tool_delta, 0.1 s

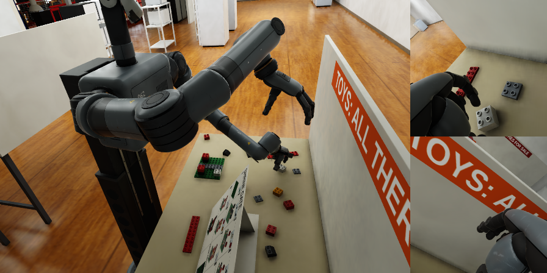R 204 368 653, 0 100 0, 93 0 -37, 96, tips 17 -13 122, 29 106 123, 6 107 125, -18 107 121. L 285 803 928, 0 100 -1, -57 -1 -82, 26, tips 17 -17 107, 27 -75 109, 6 -44 75, -13 -40 67. Base. Camera 1606, -5 55 84, 100 9 0

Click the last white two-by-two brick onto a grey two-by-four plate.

R500500500 L499488509500500499501t500500500i500500500m500500499r500500500 B500500500
